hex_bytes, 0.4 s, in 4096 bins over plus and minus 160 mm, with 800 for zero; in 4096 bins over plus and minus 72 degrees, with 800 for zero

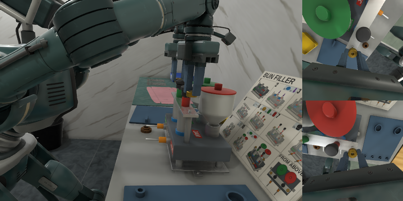R 112 101 507, 0 100 -1, 42 -1 -91, 27. L 107 103 737, -1 100 1, -97 0 -25, 26. Base. Camera 330, 1 26 97, 100 -5 0

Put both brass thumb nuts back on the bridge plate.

7FC800987800800800D008087FB97C800800800D13800800800
